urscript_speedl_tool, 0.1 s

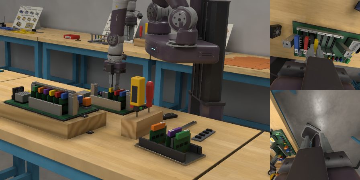R -26 287 2372, 0 100 0, 60 0 80, 40. L -79 455 1856, 0 100 -1, -80 0 60, 11. Base. Camera 1415, 1 24 97, 100 -4 0

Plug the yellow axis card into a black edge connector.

speedl(in_tool([0.000, 0.000, 0.000, 0.00, 0.00, 0.00]), a=5) # right
rq_move(147) # right
speedl(in_tool([-0.002, -0.001, 0.026, 0.00, 0.00, 0.00]), a=5) # left
rq_move(255) # left
set_base([0.000, 0.000, 0.00])
